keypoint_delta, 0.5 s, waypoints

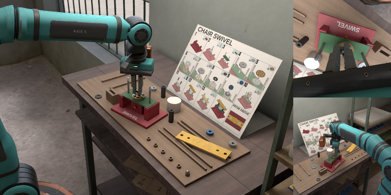R -30 633 1096, 0 100 0, -98 0 21, 10. Camera 757, 0 52 86, 100 0 0

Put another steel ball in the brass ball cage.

R501522500495500502503500500
